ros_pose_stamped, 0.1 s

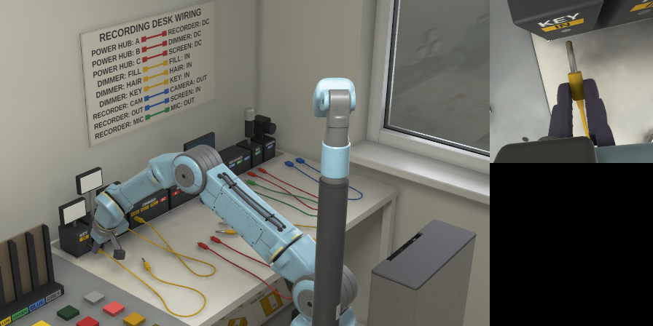R 780 40 49, 45 0 -89, -1 -100 0, 12. Base. Camera -699 1230 1155, 57 -71 -41, -78 -63 1
pose: {position: {x: 0.7800, y: 0.0399, z: 0.0487}, orientation: {x: 0.972, y: -0.004, z: 0.233, w: 0.001}}
gripper: {position: 0.0122}
base: {forward: 0.0000, left: 0.0000, turn_left: 0.000}

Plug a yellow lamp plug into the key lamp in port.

pose: {position: {x: 0.7892, y: 0.0396, z: 0.0487}, orientation: {x: 0.973, y: -0.003, z: 0.233, w: 0.000}}
gripper: {position: 0.0004}
